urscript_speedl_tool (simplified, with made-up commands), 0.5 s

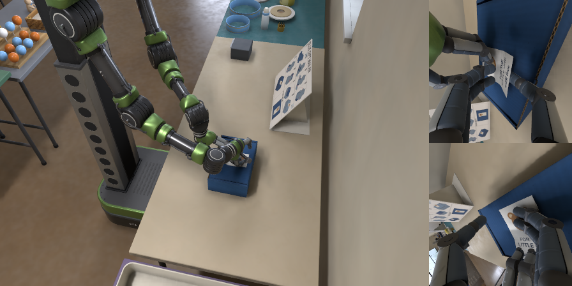R 118 1128 921, 41 79 46, -53 62 -59, 46, tips 0 -33 146, 12 29 146, -12 30 147. L 34 1136 925, 71 68 -17, -66 73 16, 19, tips 0 20 144, 12 -16 147, -12 -16 146. Base. Camera 1243, -1 75 66, 100 1 0

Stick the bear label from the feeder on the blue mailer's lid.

right: speedl(in_tool([0.000, 0.000, 0.000, 0.00, 0.00, 0.00]), a=5)
right: rq_move(129)
right: set_thumb([0.000, 0.000, 0.000])
right: set_index([0.000, 0.003, 0.000])
right: set_middle([0.000, 0.003, -0.002])
left: speedl(in_tool([0.000, 0.021, -0.034, 0.00, 0.00, 0.00]), a=5)
left: rq_move(211)
left: set_thumb([0.000, -0.001, 0.002])
left: set_index([0.000, 0.000, 0.000])
left: set_middle([0.000, 0.000, 0.000])
set_base([0.000, 0.000, 0.000])
